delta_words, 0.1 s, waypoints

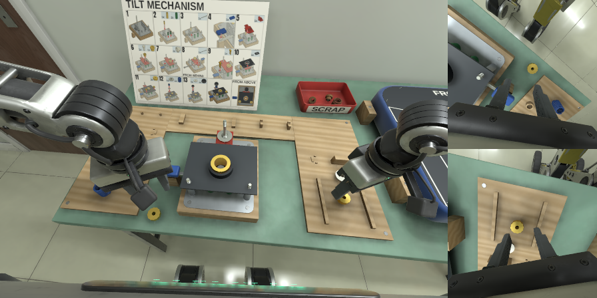R 277 413 178, -1 100 0, -95 -1 -32, 44. L -146 373 164, 0 100 0, -94 0 -34, 44. Base. Head 2 55. Camera 467, 0 82 57, 100 0 0

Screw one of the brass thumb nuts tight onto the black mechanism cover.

R right 12 down 9 near 1 ccw 6 L left 16 down 47 near 22 cw 35 open 1 B500500500 E505496
